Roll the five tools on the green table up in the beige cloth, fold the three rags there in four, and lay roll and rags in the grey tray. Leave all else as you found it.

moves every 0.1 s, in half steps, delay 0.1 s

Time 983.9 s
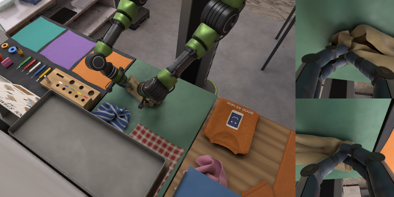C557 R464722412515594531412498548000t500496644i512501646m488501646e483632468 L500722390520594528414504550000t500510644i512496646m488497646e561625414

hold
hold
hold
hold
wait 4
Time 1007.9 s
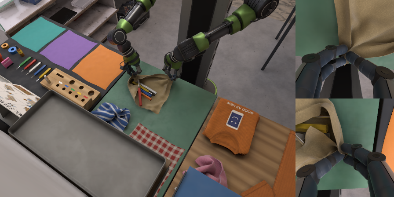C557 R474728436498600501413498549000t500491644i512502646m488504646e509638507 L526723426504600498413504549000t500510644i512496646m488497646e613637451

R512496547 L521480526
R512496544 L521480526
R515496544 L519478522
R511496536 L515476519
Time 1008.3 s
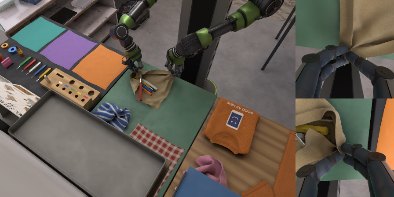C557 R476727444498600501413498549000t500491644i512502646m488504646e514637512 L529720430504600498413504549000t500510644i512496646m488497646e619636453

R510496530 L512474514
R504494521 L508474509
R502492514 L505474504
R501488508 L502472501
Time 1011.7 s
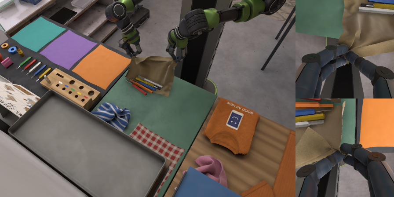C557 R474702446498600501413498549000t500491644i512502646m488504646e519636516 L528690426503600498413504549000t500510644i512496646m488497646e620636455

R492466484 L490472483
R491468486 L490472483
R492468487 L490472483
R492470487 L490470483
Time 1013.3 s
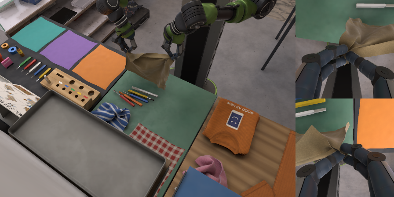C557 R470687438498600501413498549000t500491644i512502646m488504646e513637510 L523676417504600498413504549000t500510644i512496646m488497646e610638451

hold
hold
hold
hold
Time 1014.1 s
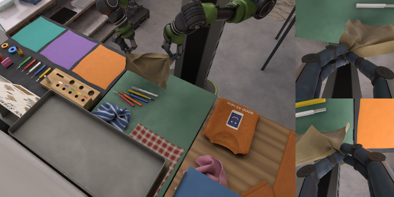C557 R470687438498600501413498549000t500491644i512502646m488504646e513637510 L523676417504600498413504549000t500510644i512496646m488497646e610638451

hold
hold
hold
hold
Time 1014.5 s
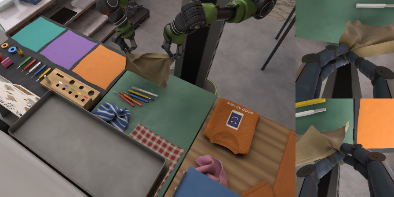C557 R470687438498600501413498549000t500491644i512502646m488504646e513637510 L523676417504600498413504549000t500510644i512496646m488497646e610638451

hold
hold
hold
hold
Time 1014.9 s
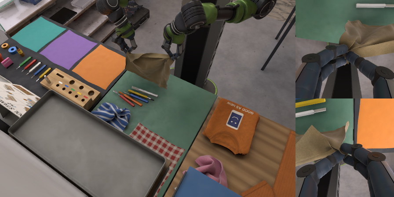C557 R470687438498600501413498549000t500491644i512502646m488504646e513637510 L523676417504600498413504549000t500510644i512496646m488497646e610638451

R502482501 L502480501
R503466502 L502460501
R503452502 L502444501
R502452504 L502444501
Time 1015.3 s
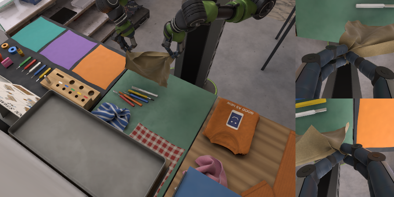C557 R470683438498600501413498549000t500491644i512502646m488504646e513637510 L523671417503600498413504549000t500510644i512496646m488497646e609638451

R502464504 L502460501
hold
hold
hold
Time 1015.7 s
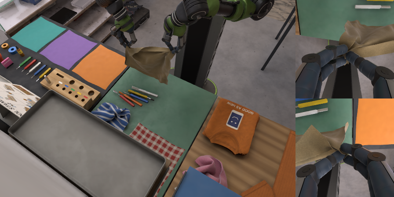C557 R470679439498600501413498549000t500491644i512502646m488504646e513637510 L523666417504600498413504549000t500510644i512496646m488497646e607638450

hold
B500502500
B500511500
B500525500
B500540500
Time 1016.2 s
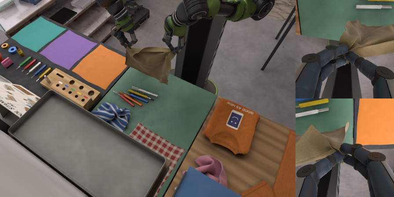C557 R473679437499600501413499549000t500491644i512502646m488504646e517637508 L526666416504600498413505549000t500510644i512496646m488497646e611638448

B500549500
B500549500
B500539500
B500523500
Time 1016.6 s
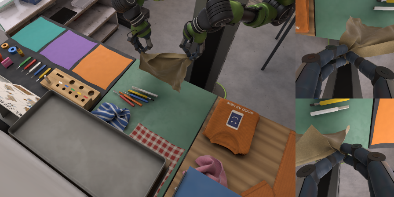C557 R493678426497600501413497549000t500491644i512502646m488504646e533637499 L546666405503600499413503549000t500510644i512496646m488497646e628638439

hold
hold
hold
hold
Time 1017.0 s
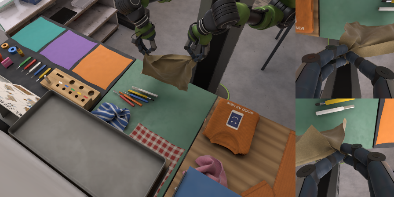C557 R492679427498600501413498549000t500491644i512502646m488504646e535637498 L544666405504600498413504549000t500510644i512496646m488497646e629638437

hold
hold
R507498498
hold
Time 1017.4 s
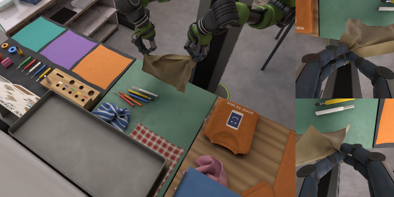C557 R493678426498600501413498549000t500491644i512502646m488504646e535637498 L546666405503600498413504549000t500510644i512496646m488497646e629638438

hold
hold
hold
hold
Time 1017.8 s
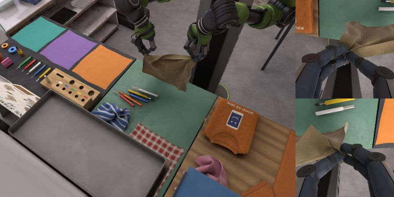C557 R492679427498600501413498549000t500491644i512502646m488504646e534637498 L545666405504600498413504549000t500510644i512496646m488497646e629638438

hold
hold
hold
hold
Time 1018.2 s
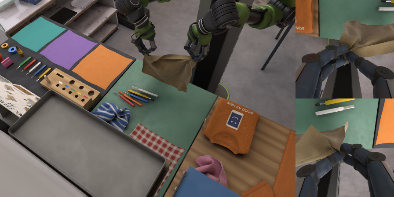C557 R492679426498600501413498549000t500491644i512502646m488504646e534637498 L545666405504600498413504549000t500510644i512496646m488497646e629638438

hold
hold
hold
hold
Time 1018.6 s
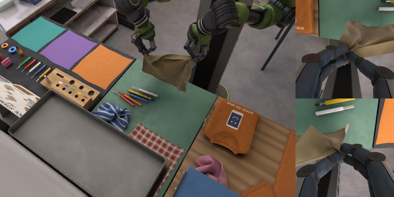C557 R492679426498600501413498549000t500491644i512502646m488504646e534637498 L545666405504600498413504549000t500510644i512496646m488497646e629638438

hold
hold
hold
hold
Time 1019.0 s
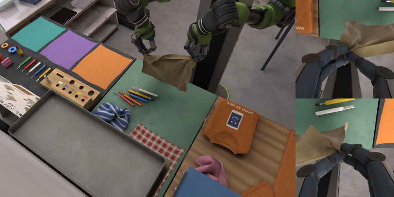C557 R492679426498600501413498549000t500491644i512502646m488504646e534637498 L545666405504600498413504549000t500510644i512496646m488497646e629638438

hold
hold
R503498480499490502500 L507498498500498500500
R504498458496480502500 L515498494500496503500
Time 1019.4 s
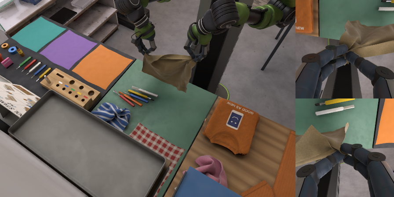C557 R492679426498600501412498548000t500491644i512502646m488504646e534637498 L545666405504600498413504549000t500510644i512496646m488497646e629638438

R506498439495472504500 L520496490500494503500
R508500436495472504500 L521496489500494503500
R510500434496472502500 L520496490502494501500
R511500436496472502500 L520496490502494501500
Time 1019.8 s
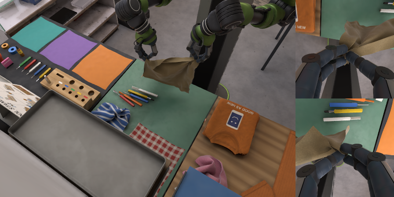C557 R493679416496600498406497535000t500491644i512502646m488504646e529638493 L548666403502600499411503546000t500510644i512496646m488497646e631638439

R514498435495470504500 L520498490
R516498436495470504500 L520498490500494503500
R518498436495472504500 L520498490
R521498436496472502500t500512494 L520496490500494503500
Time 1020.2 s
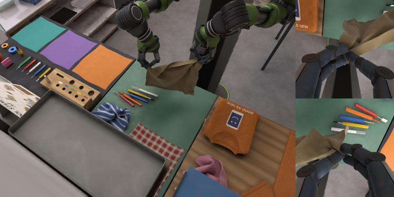C557 R496679403495600495401496516000t500491644i512502646m488504646e522639483 L552666401501600500410501543000t500510644i512496646m488497646e633638442

R522498434493472502500 L520498490499494502500
R524498435493470502500 L520498490500494503500
R524500435494470505500 L520500490500494500500
R527500435495472506500 L520498490500492500500
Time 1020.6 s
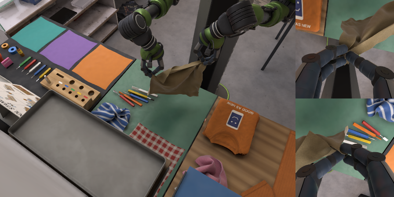C557 R499679392494599491400494499000t500491644i512501646m488504646e519638474 L555665399500600500408500540000t500510644i512496646m488497646e634637444

R531498433494472508500 L520500490500492500500
R532498431494472508500 L520498490500492500500
R535498431494472508500 L520498490500492500500
R538500431494472508500 L519498492500492500500
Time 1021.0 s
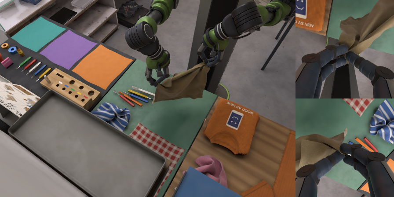C557 R505679379491599487402489482000t500491644i512501646m488504646e517636465 L558665397500600500406500535000t500510644i512496646m488497646e635637446

R542500431494472508500 L519500492500492500500
R544500433493472510500 L519500492500492500500
R547498435493472510500 L520500490498492499500
R549498439493470510500 L520498490498492499500
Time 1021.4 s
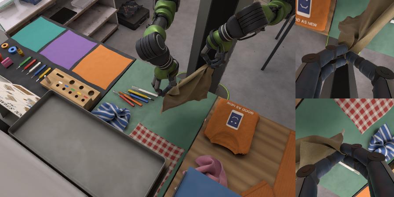C557 R512679367489598482407483466000t500492644i512501646m488504646e518634456 L561665395500600500405500530000t500510644i512496646m488497646e636636448

R554498443494470511500 L519498492500492500500
R558500444494472511500 L519500492500490500500
R561500443493474512500 L519500492500490500500
R562500444493472512500 L519500492500490500500
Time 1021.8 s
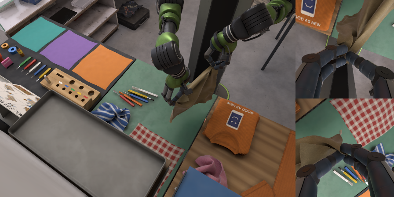C557 R521679356486596476416476452000t500492644i512501646m488504646e521630447 L564665393500600500403500525000t500510644i512496646m488497646e636636450

R565500444493472512500 L519500492500490500500
R567500445493472512500 L519500492500490500500
R571500446495474514500 L519502492498490499500
R570500450493474512500 L519500492498490499500
